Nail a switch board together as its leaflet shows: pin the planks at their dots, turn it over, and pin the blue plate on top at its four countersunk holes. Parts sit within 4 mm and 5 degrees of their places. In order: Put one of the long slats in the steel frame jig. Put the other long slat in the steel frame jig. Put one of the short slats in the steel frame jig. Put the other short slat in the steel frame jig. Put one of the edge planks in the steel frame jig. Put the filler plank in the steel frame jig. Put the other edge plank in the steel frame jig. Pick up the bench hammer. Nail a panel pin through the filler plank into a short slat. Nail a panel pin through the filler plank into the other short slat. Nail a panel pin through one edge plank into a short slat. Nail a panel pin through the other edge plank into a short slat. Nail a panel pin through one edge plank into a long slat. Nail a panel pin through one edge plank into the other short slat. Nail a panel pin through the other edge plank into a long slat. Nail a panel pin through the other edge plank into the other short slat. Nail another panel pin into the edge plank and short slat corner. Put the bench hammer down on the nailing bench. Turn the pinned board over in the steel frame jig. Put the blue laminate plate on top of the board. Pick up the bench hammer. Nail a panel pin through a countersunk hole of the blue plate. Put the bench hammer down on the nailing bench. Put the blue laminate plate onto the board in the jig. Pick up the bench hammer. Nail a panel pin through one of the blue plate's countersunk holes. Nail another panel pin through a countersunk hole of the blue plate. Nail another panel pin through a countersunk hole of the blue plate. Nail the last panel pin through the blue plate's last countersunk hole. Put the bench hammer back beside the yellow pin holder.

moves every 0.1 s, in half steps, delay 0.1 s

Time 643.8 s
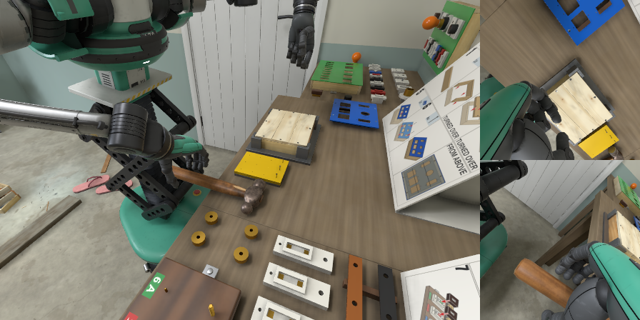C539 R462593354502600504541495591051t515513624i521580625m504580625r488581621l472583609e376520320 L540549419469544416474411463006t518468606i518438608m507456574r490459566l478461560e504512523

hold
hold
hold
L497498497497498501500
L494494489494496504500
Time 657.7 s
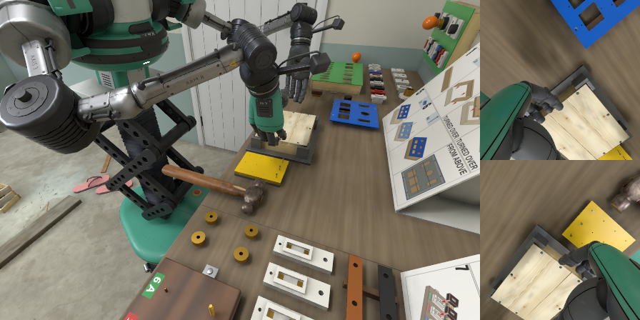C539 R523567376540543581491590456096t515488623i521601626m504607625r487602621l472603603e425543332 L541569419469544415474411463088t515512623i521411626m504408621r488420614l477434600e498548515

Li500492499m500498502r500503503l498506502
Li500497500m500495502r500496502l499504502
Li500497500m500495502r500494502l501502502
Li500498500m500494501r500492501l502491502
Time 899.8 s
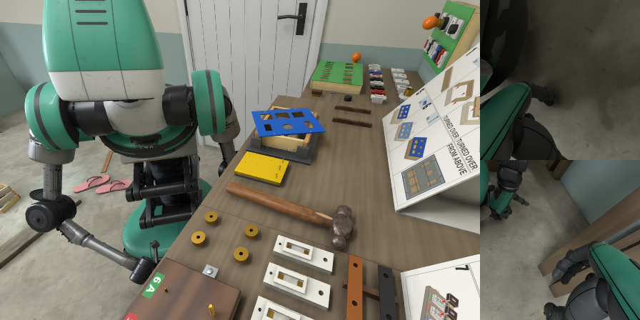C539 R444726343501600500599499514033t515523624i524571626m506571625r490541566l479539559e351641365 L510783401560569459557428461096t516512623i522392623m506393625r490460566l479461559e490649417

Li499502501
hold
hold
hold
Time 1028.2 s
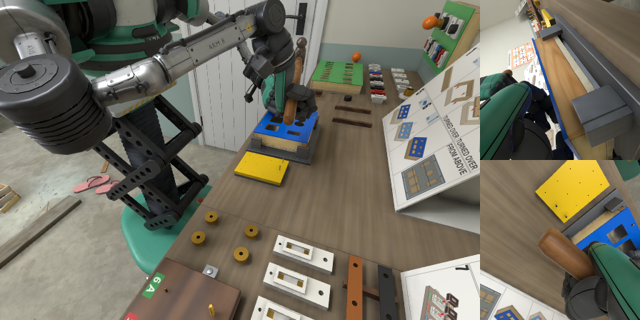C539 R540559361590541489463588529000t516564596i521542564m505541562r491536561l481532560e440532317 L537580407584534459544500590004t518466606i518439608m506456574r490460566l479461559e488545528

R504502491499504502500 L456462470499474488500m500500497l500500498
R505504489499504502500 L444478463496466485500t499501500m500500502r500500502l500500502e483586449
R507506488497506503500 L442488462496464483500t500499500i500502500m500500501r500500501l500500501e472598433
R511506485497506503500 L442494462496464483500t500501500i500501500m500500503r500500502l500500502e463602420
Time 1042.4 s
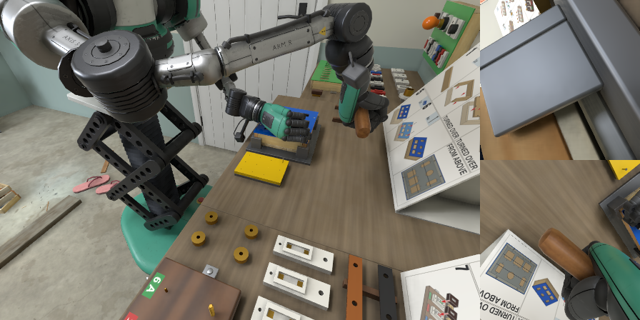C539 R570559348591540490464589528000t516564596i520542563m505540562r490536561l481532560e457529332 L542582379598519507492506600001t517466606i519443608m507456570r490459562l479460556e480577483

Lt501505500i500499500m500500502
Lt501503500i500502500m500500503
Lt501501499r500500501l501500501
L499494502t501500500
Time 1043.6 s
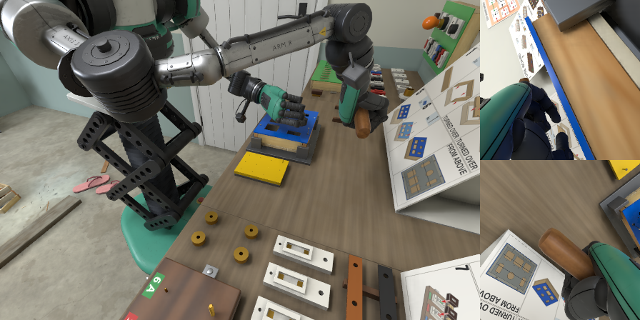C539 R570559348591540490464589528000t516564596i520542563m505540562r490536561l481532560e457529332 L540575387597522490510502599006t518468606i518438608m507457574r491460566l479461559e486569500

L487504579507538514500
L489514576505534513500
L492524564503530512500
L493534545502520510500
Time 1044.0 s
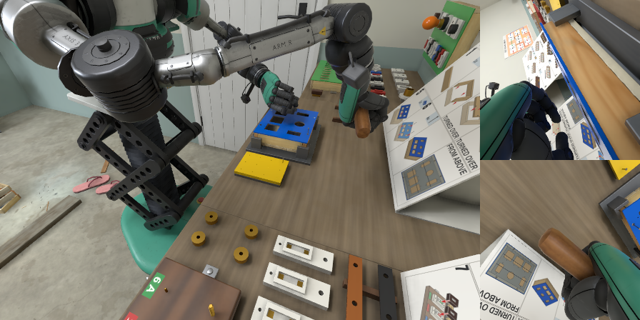C539 R570559349591540490464589528000t516564596i520542563m505540562r490536561l481532560e457529332 L538576402589530466536499593005t518468606i518438608m507457574r491460566l479461559e489551523

L499538523502510505500
L498532505
hold
hold
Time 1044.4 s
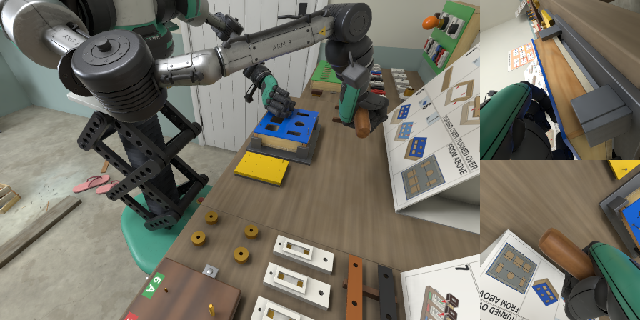C539 R570559349591540490464589528000t516564596i520542563m505540562r490536561l481532560e457529332 L537583407584534458544500590005t518468606i518438608m507457574r491460566l479461559e487546528

Lt501501500i500501500
L499502502t501500499i500502499m500500498r499500498l500500499
Lm500500497r499500497l500500498
R493496497
R465490485505502502500e474496469 L499504502t501499500m500500497r500499498l500499498
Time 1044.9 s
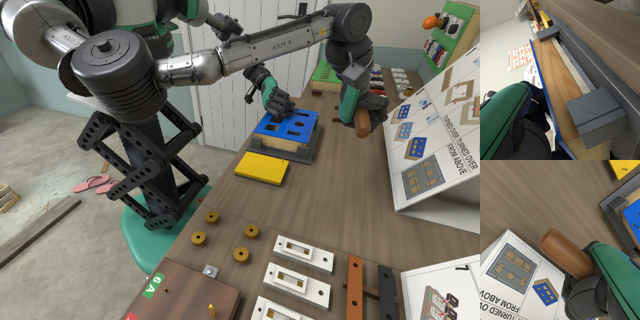C539 R570559348591540490464589528000t516564596i520542563m505540562r490536561l481532560e457529332 L537583407584534458544500590005t517468605i518439607m507457572r490460564l479461558e487546528

R431484468505504504500 L499506502r500499498l500499498
R402480455502504505500
R392482448501504507500
R403482453502504505500
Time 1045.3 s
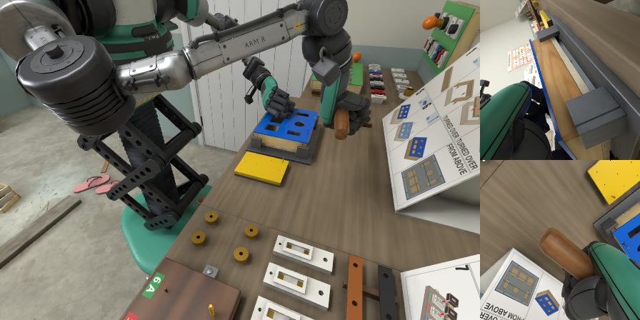C539 R556556342590541487463589528000t516564596i520542563m505540562r490536561l481532560e448529322 L537583407584534458544500590005t517467605i518439608m507457569r490459562l478460556e486546528

R424484465503504503500
R454490480505504504500 Lm500500501r500500501l501500501
R483516488498502505500 Lt501501501
R499632478462500516500 Lm500500502l500501501
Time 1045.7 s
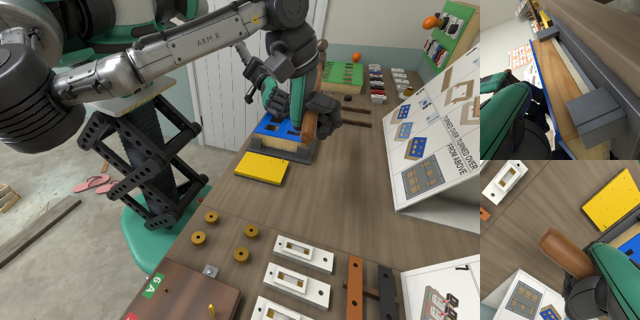C539 R542554335589543484463589527000t516564596i520542563m505540562r490536561l481532560e435528313 L537583407584534458544500590004t517467606i518439608m507457570r490459562l479460556e486546528

R500716470437500525500 Li500501500r500500501l500501501
R497570492484500511500m500500502r500502498
R499368522543500486500i501499500m501499502r500503497e482462477 Lm500500501r500500501
R497442507516500494500r500503497e492478488 L499506502i500500501l500500501
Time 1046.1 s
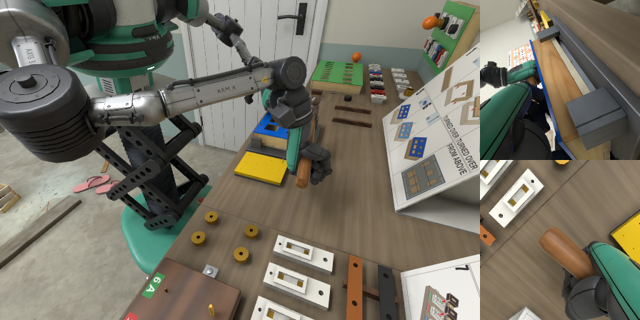C539 R543572332586546476456589511000t515564596i520542564m505541563r490536561l481532560e438535317 L537583407584534458545500589005t517468606i518439607m507457571r490459563l479461557e486547528

R496620483463498514500m502498502r500502496e523528523 Lr500500501
R499564493490500509500i500499499m502497502r500502495e508516508 Lm500500501
R506356520547502483500m502496502r499501494
R499334522549502482500
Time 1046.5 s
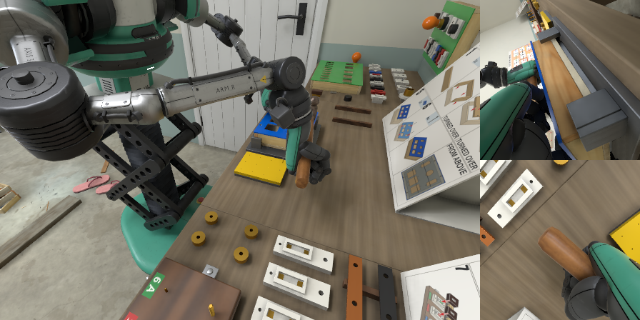C539 R543573332586546476456589512000t515564596i521541564m505541562r491537562l481532560e437534317 L536583407584534458545500589005t516468606i518440607m507457572r490459564l478461558e486547528

R503446514518498495500i500501500m500499502r499501496
R543526521503496503500r499502495
R595510542510494498500m501498502r499502494
R615494557517494496500m501497502r499501493
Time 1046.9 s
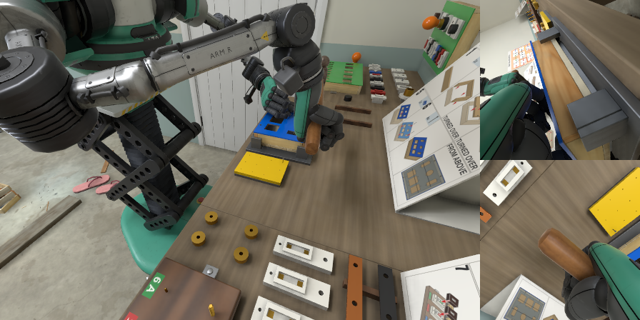C539 R548561337588544483460589523000t515564596i521542564m505541563r490537561l481531560e438530315 L536583407584534458545500590005t517468606i518439608m507457573r490459564l478461558e486547528

R606488557517496496500i499500499m502496502 Li500499500
R582490547515496496500m502496501r500501492
R558490532512496497500
R530494515510498498500
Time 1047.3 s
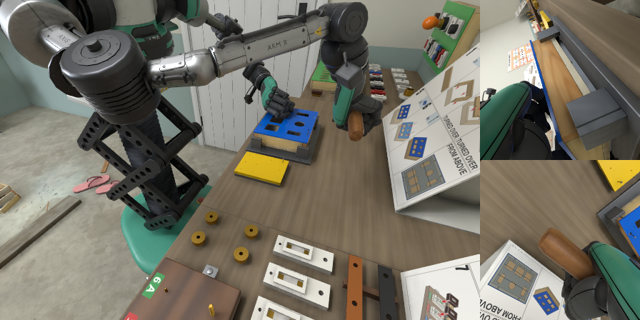C539 R568560347590543489461588528000t516564596i520542563m505540562r490537561l481531560e455528329 L536583407584534458545500590005t517467606i518439607m507457573r490459564l478461558e486547528

R512494507 Lt501500500
Li500501500
Lm500500499r500500499l501500499
hold
R480500491504500502500
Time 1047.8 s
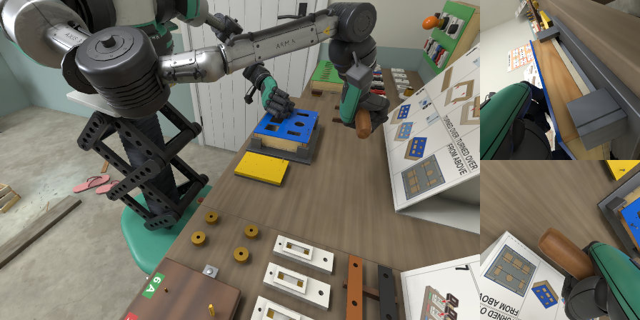C539 R570559349590542490462588529000t516564596i520542563m505540562r490536561l481531560e458528333 L536583407584534458545500590004t517467606i518439607m507457573r490459564l478461558e486547528

R447504477499502502500
R415510461494504504500
R395512450490506502500 Lr500500501
R396512453490506502500e418504434 Ll500500501
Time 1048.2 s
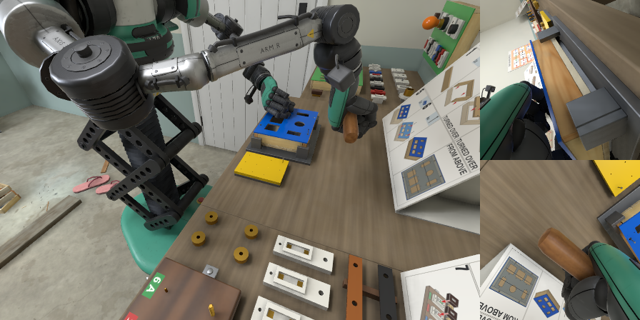C539 R561560344590542487462589526000t516564596i520542563m505540562r490536561l481531560e451530325 L536583407584534458545500589004t517467606i518439607m507457572r490459563l479461557e486547528

R410512461492506503500 Li500500501m499500501
R442490479501504503500
R473458501516502498500
R493516490500502504500
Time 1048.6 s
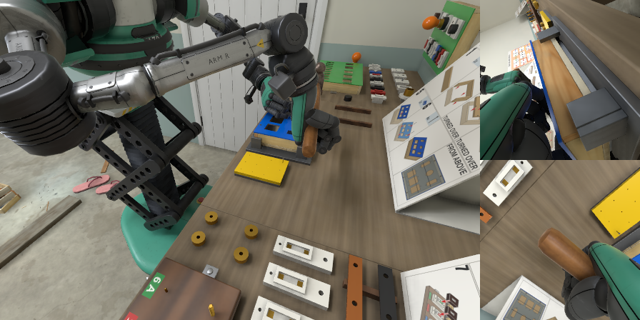C539 R544562336589541480462591519000t516564596i520542563m505540562r490536561l481531560e436530314 L536583407584534458545500590004t517467606i518439607m506457572r490459564l479461558e486547528

R498664449454502519500
R496658455459500519500
R501446518522500494500
R499382532535500489500i501499500m500500502r499504498
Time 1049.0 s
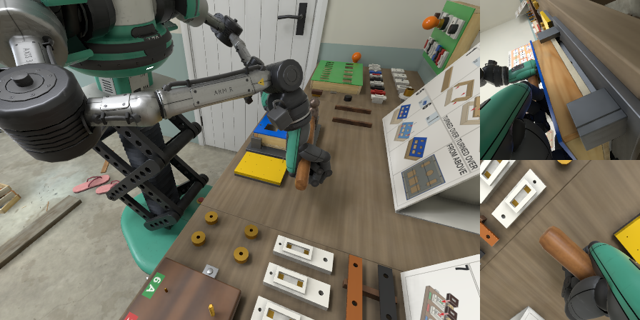C539 R543580330586544472456590504000t516564596i520542563m505540562r491535560l481531559e437535317 L536583407584534458545500589004t517467606i518439608m506457573r490459564l479461558e486547528

R496556483482500507500i502499501r499504499e511508509
R493630466469500517500i503499500m501499502
R505450518522500494500m501497502 Li500500499
R505384533536500487500m502497502r499502496
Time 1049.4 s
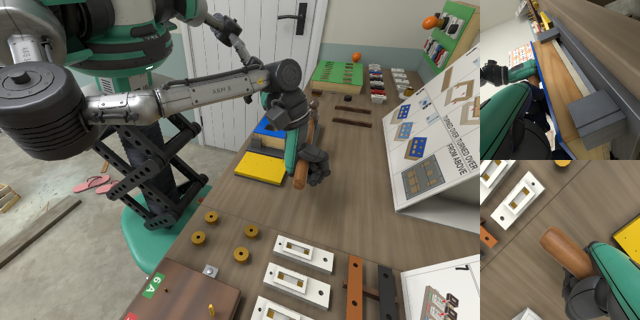C539 R542580330585544472455589505000t515564596i521542564m505540563r490537562l481531560e437535316 L536583407584534458545500590004t517467606i518439608m506457573r490459564l479461558e486547528

R498556484481498505500i499500499m502496502r499501493
R490628467467498516500i498500500m500500502r500500496 Li500500501
R503450519521500496500i497501500m501499502r500501494
R505384533535500489500r501501492 Lm500500499
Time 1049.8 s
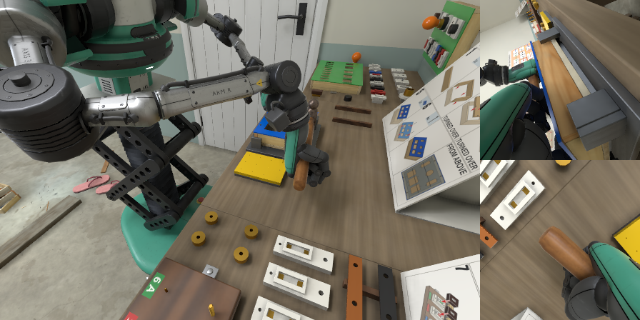C539 R542581330586544472456590505000t515564596i521542564m505540563r490537562l481531560e437535316 L536583407584534458545500590004t517467606i518439607m506457573r490459564l479461558e486547528

R498556484481498505500i498501499m502497502r501501492 Lr500500499l500500499
R492630468467498516500i500500499m502496502e512528516
R503452519521500496500i501499499m502496501r500501492e495484491
R505384533535500489500
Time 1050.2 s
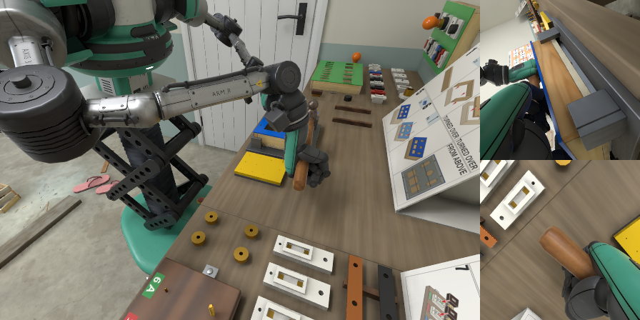C539 R542581330586544472456590505000t516564595i519543563m505540562r491535560l481531559e437536317 L536583407584534458545500590004t517467606i518439607m506457572r490459564l478461558e486547528

R498558484482498505500i502499501m500499502r498503498 Lm500500501r500500501l501500501
R493630466467498516500i502499500r498504499
R503452519522500494500m500498502r497504500
R503384532535500489500m501498502
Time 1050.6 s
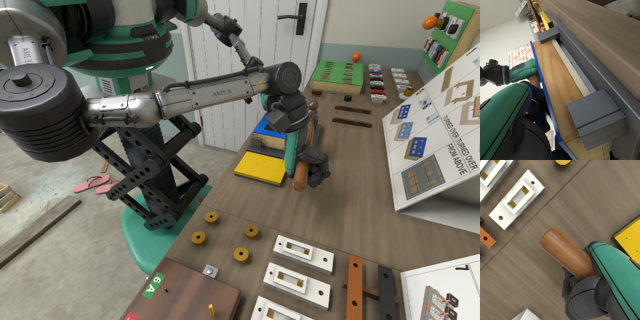C539 R542581330586544473456589505000t515564596i521542564m505540563r490536561l481531560e437535317 L536583407584534458545500590004t517467606i518439607m506457572r490459564l479461558e486547528

R498556484480500506500i500500499m502497502r499502495 Li500499501
R493630466467498516500m502496502r500501493
R503454519522500494500e493484490
R503386532536500487500
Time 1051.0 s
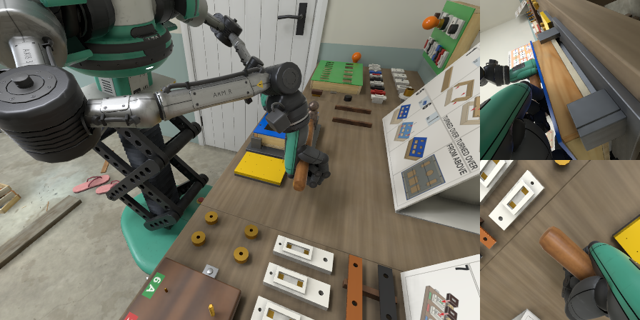C539 R542581331585544472456589505000t515564596i521542564m505540563r489537562l480531560e437536317 L536583407584534458545500590004t517467606i518439607m506457572r490459565l479461558e486547528

R498556484481498505500i499500500m500500502r501500497 Li500500501
R493630466467498516500r501502495 Lt501500500
R503452519521500496500i499500500m501499502r502502494 Lm500499499r500500499l500500499
R504386535535500489500m501498502r501502493
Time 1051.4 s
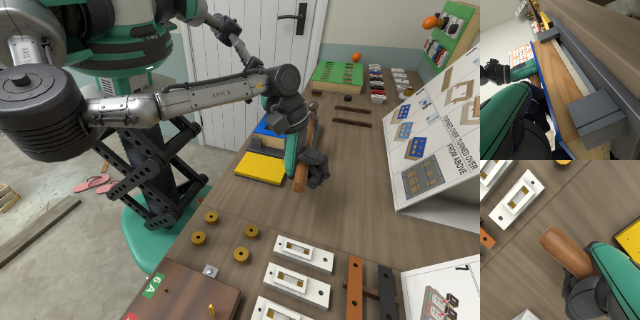C539 R542582330586543473456590505000t515564595i520542564m505541563r490536561l481531560e437535316 L536583407584534458545500590004t517467606i518439607m506457572r490459565l479461558e486547528

R498556484480500506500m502496502r501501492
R493630466467498516500i500499499r499501492
R503452519522500494500
R503386534535500489500 Lt501501501m500500501
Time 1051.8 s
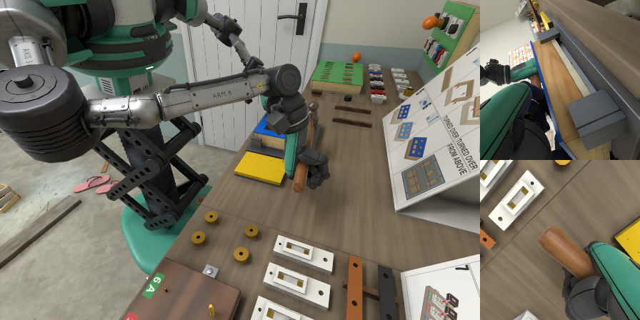C539 R542582330586544472456590505000t515564596i520542564m505540562r492535560l481531560e437536317 L536583407584534458545500590004t517467605i518439607m506456571r490459564l479461558e486547528

R498556484480500506500i501500500m500500502r499503498e512510512 Lr500500501l500500501
R493630466467498516500m500499502r498504499e514528517
R503452519522500494500r498504500e493486490
R504328550554500482500i501500500m501498502r498504499
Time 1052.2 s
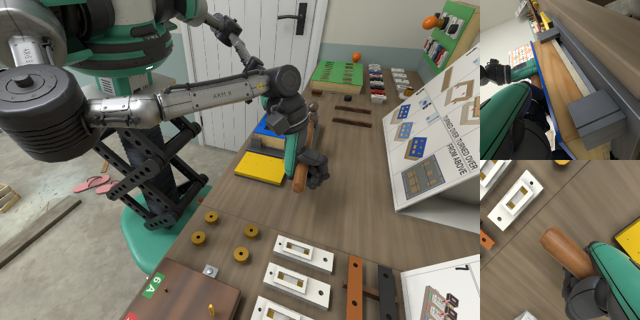C539 R542582331586544472456590505000t515564595i521542564m505540563r491536561l481531560e437536317 L536583407584534458545500590005t517467606i518439607m506456572r490460564l479461558e486547528

R501392533532500488500m501497502r499502496
R520500513506496501500i500500499m502496502r500501494
R571514522505496502500
R606484542514494497500i499500500m501499502r501500495
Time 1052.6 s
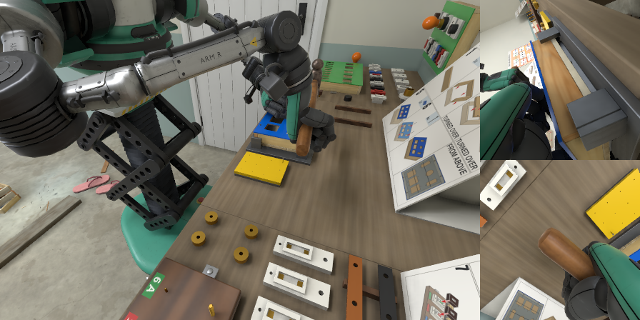C539 R543563337589542481463590522000t515564596i521542564m505541563r490538562l481532560e436531314 L536583407584534458544500590005t517468606i518439608m506456572r490459565l479461558e486547528

R609476550517494496500r501501493
R590478544517496496500m501498502r501501492 Li500499501
R568482534515496496500m501497502 Lm500500501
R541488520i500499499m501496502r500501492 L502506501
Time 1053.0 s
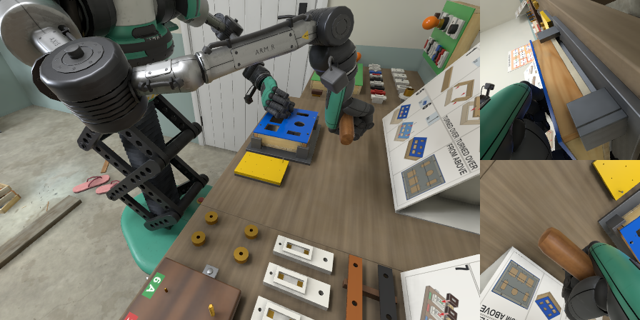C539 R564560346590541487463589527000t515564595i520542564m505541562r491537561l481532560e452529327 L536583407584534458545500590005t517467606i518439607m506456572r490459565l479461558e486547528

R518494510m501496501r499501492
R504496502506500501500
hold
R500498500
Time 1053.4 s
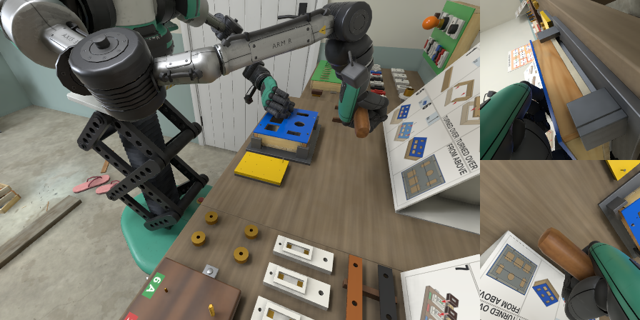C539 R570558348591540489464589529000t515564596i520542563m505540562r490536561l481532560e457528331 L536583407584534458545500590005t517467606i518439607m506456573r490459565l479461558e486547528

hold
R495500498
R465510485503502503500
R433522469498504504500
R406532455496504505500
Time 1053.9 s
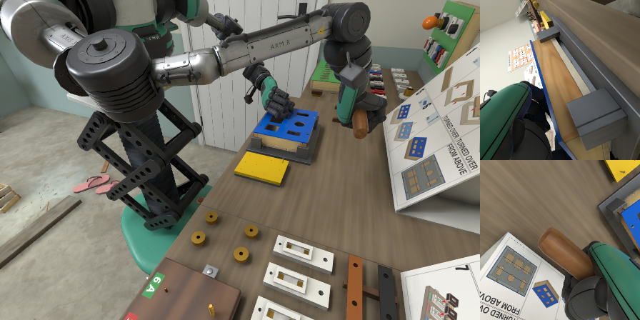C539 R568559347591541489464589529000t515564596i520542563m505540562r490536561l481532560e455529329 L536583407584534458545500589005t517467606i518439607m506456573r490459565l479461558e486547528

R395534450495504507500
R404530456497504507500
R425518467500504504500e435500459 Lm500500499
R459482489513504501500
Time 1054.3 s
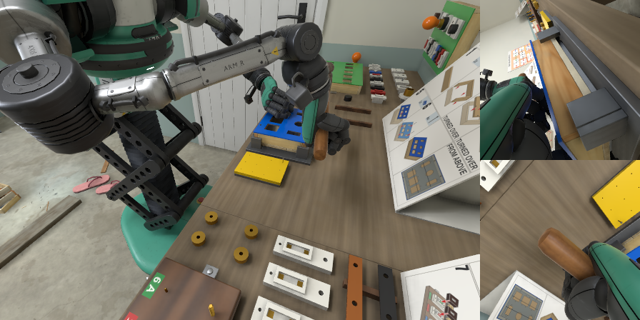C539 R548566338589542483462590523000t515564596i520542563m505540562r490536561l481532560e439533317 L536583407584534458545500590005t517467606i518439607m506456573r490459565l479461558e486547528

R484470502516502498500
R497584477478500510500
R496696448445500522500 Lm500500501
R498572484485500509500i501500500m500500502r500502498
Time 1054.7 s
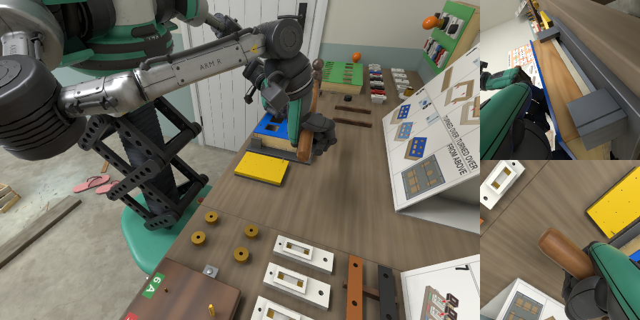C539 R543568335589542480462590521000t515564596i520542563m505540562r490536560l481531559e434532314 L536583407584534458545500590005t517467606i518439607m506456572r490459565l479461558e486546528

R504370535543500486500m501499502r500503498
R499444513515500496500i501501500r499504498e498480490
R494620469463498514500m502497502r499503497e523524521 Lt501500500i500500501
R497562486488500508500i500501499m502497502r499502496e506512507
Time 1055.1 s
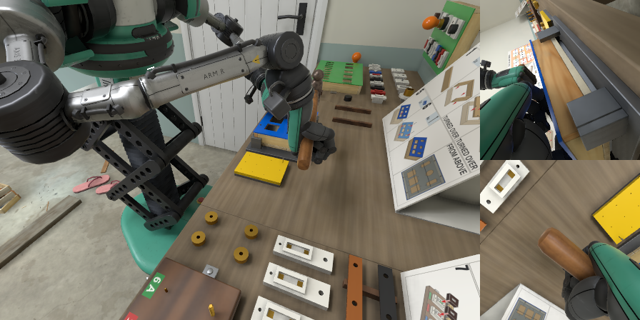C539 R543569334588542480462590520000t515564596i521542564m505541563r490537561l481531560e435533314 L536583407584534458544500590005t517467606i518439607m506457573r490459565l479461558e486546528

R507374534541500487500i500500499m502496502r499501494e484470482 Lm500500499
R501444512513500495500e497484492
R493620471463498514500i500499500m500499502r500500495
R497562488490500509500i499499500m500498502r500502494 Lm500500501
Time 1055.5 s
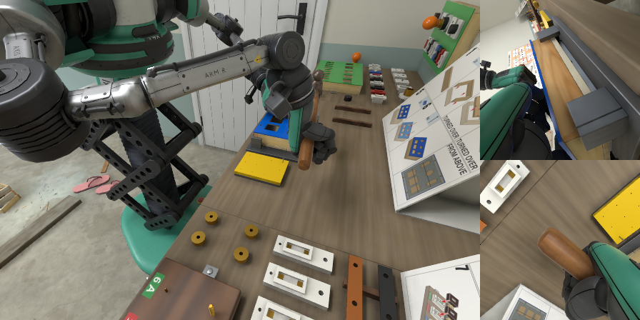C539 R543569334588542480461590520000t515564596i521542564m506540562r490537561l481531559e435532314 L536583407584534458544500590004t517467606i518439607m506457572r490459565l479461558e486546528

R507374534543500486500i499498500r501502493
R501446512513500495500m500497501r501501492
R494620469461498514500i500499499m501496501 Li500499501
R497562488488500508500
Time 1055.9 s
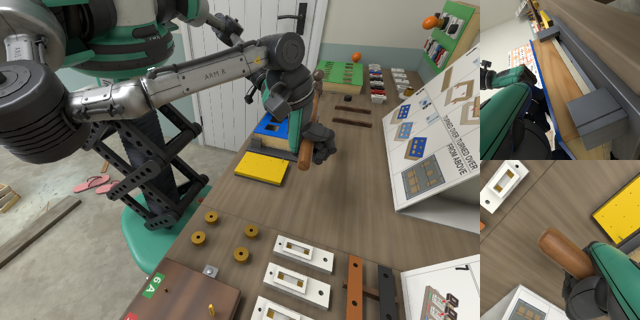C539 R543569334588543480461590521000t515564596i520541564m505541563r491536561l481531559e435533314 L536583407584534458544500590004t517467606i518439607m506457573r490459565l479461558e487546528

R507374534541500485500e485462478
R501444512513500495500i501501500m501500502r498504499e496476489
R494618469463498514500i501502500r497504500 Li500500501
R495564487490500509500m501499502r497504500 Lm500500499
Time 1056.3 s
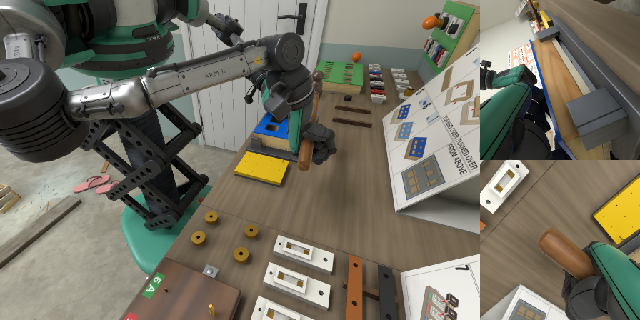C539 R543569334588542479462590520000t515564595i520542564m505540563r491535560l481531560e435532314 L536583407584534458544500590004t517467606i518439607m506457573r490459565l479461558e487546528

R507356538547500483500i501501499m502497502r497503498
R504336541547500483500m502496502r498502495
R505444519518498495500i500499499m502496501r500501492
R544516515501496503500i499499500m500499502r502500496
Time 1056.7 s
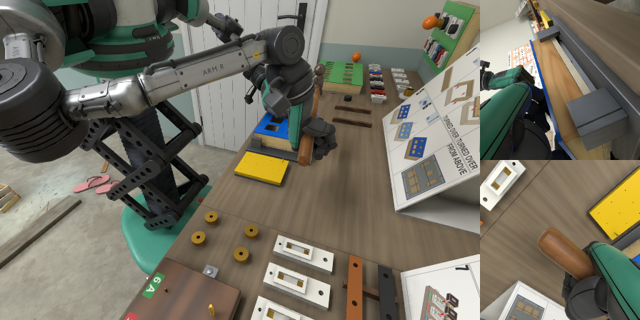C539 R543563336589542483464589527000t515564596i521543564m505541562r488538562l480531560e434531313 L536583407584534458545500590004t517467606i518439607m506457572r490459565l479461558e487546528

R591492536507494499500i499498500m500498502r503500494 Lm500500501
R612468549514494497500i499498500m500497502r503501492
R605466550514496497500m501496502r503502492
R583470541512496497500i500499499m501496501r501501492 Li500499501
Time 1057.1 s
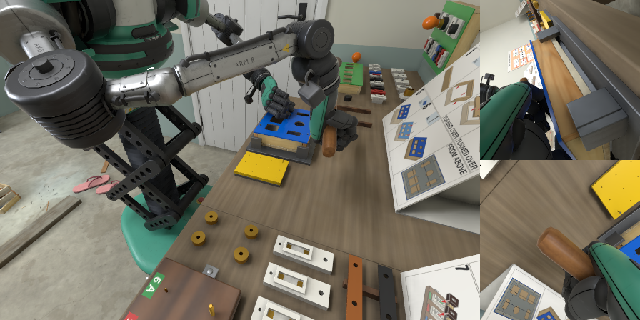C539 R557563342589543487462588527000t515564596i520542564m505541563r491537561l481531560e446531322 L536583407584534458545500590004t517467605i518440607m506457572r490459565l479461558e486547528

R557480529510496498500r500501492
R531488514
hold
hold
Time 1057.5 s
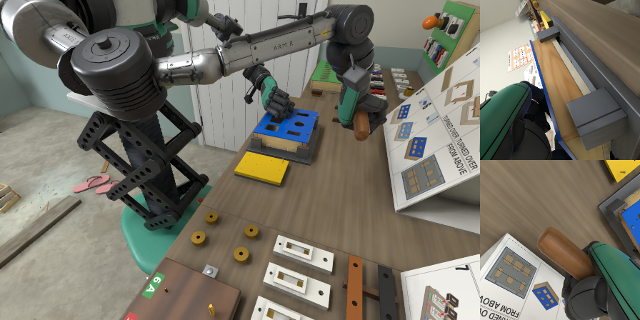C539 R570560348590542490463588529000t515564595i520541564m505541562r492537561l481532560e457528332 L536583407584534458545500590004t517467605i518439607m506457573r490459565l479461558e486547528

R497496501
R497496501506500501500
hold
R497498503 L500492500t501500500i500502500
